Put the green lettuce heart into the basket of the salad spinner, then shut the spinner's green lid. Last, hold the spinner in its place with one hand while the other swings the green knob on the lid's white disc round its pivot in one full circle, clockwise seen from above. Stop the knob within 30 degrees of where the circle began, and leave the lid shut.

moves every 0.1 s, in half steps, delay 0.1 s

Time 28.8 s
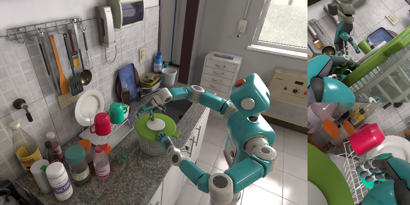C533 R491656448479598496404479482052t509500582i514562583m503562583r492563580l481562571e562636479 L516671422479564574546573450047t510490582i515435582m504431582r493430579l482434569e562654346

R520498517t501500500
R521498514
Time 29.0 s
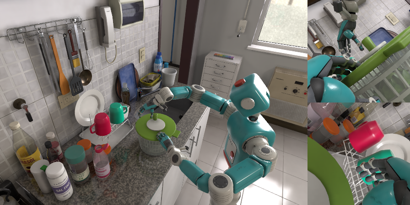C533 R493656450479598496404479482052t508500582i514562583m503562583r492563580l481562571e564636481 L516671422479564574546574450047t510490582i515435582m504431582r493430579l482434569e562654346

R519500510
R518500509
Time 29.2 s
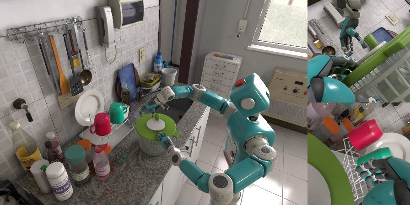C533 R495656451479598496404478481052t509500582i514562583m503562583r492563580l481562571e565636483 L516671422479564574546574450047t510490582i515435582m503431582r493430579l482434569e562654346

R517500507
R516500505
